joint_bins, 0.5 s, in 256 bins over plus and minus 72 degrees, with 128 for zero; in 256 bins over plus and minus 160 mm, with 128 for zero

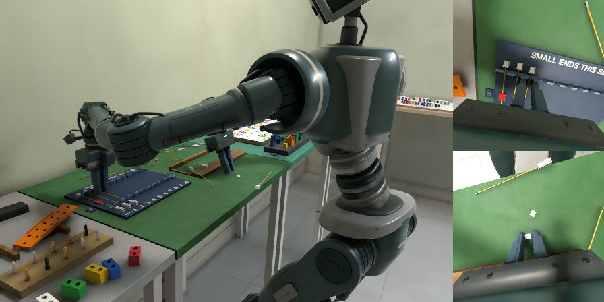R joints 79 5 -98 77 -79 91 -123, 379 22 15, -37 -9 -92, -26 97 1, 17. L joints 55 60 -57 83 73 -90 33, 485 418 21, 0 0 -100, 26 -97 0, 12. Torso joints 350. Base. Camera -419 870 446, 66 -69 -30, -71 -70 4

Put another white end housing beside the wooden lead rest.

130 130 131 129 132 130 135 40 132 129 130 130 129 122 129 28 128 128 128 128
